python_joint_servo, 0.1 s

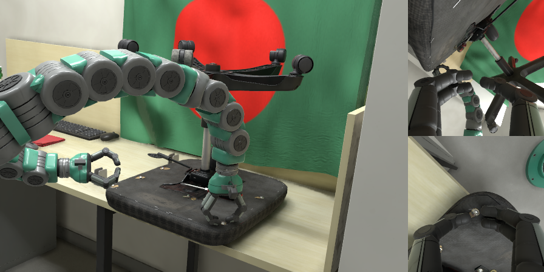R joints 24 20 5 12 -6 24 -160, 656 -582 65, 0 0 -100, -62 78 0, 15, tips 0 -17 130, 12 16 131, -12 16 131. L joints -9 17 -30 29 6 -30 -100, 680 -235 152, 58 -82 1, 58 42 70, 11, tips 0 15 130, 12 -13 131, -12 -14 131. Camera -406 -931 591, 90 36 -25, 39 -92 7
right.servo_j([0.425, 0.343, 0.092, 0.217, -0.100, 0.412, -2.793])
right.gripper.move(0.015)
right.move_thumb(0.000, -0.017, 0.130)
right.move_index(0.012, 0.016, 0.131)
right.move_middle(-0.012, 0.016, 0.131)
left.servo_j([-0.157, 0.291, -0.521, 0.512, 0.104, -0.529, -1.752])
left.gripper.move(0.011)
left.move_thumb(0.000, 0.015, 0.130)
left.move_index(0.012, -0.013, 0.131)
left.move_middle(-0.012, -0.014, 0.131)

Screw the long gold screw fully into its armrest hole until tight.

right.servo_j([0.425, 0.345, 0.093, 0.216, -0.098, 0.413, -2.782])
right.gripper.move(0.006)
right.move_thumb(0.000, -0.012, 0.130)
right.move_index(0.012, 0.011, 0.131)
right.move_middle(-0.012, 0.011, 0.131)
left.move_index(0.012, -0.014, 0.131)
